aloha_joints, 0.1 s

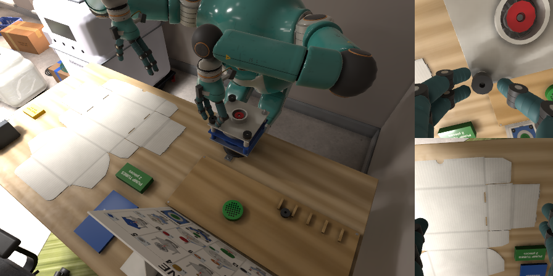R joints 116 77 -44 114 112 -115 -19, 439 -220 958, 0 0 -100, 0 100 0, 126, tips 0 -75 146, 12 74 147, -12 74 147. L joints 130 61 -72 108 107 -96 -32, 472 95 891, 0 0 -100, 34 94 0, 30, tips 0 24 145, 12 -23 147, -12 -23 147. Torso joints 294. Base. Camera 882 392 1406, -51 -40 -77, -55 83 -7
[2.277, 1.068, -1.254, 1.890, 1.868, -1.683, -0.555, 0.24, 0.000, 0.024, 0.145, 0.012, -0.023, 0.147, -0.012, -0.023, 0.147, 2.029, 1.350, -0.765, 1.988, 1.961, -2.000, -0.332, 1.00, 0.000, -0.075, 0.146, 0.012, 0.074, 0.147, -0.012, 0.074, 0.147, 0.294, 0.000, 0.000, 0.000]

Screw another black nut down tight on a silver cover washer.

[2.303, 1.073, -1.289, 1.891, 1.882, -1.663, -0.079, 0.24, 0.000, 0.024, 0.145, 0.012, -0.023, 0.147, -0.012, -0.022, 0.146, 2.029, 1.350, -0.765, 1.989, 1.961, -2.000, -0.332, 1.00, 0.000, -0.075, 0.146, 0.012, 0.074, 0.147, -0.012, 0.074, 0.147, 0.293, 0.000, 0.000, 0.000]
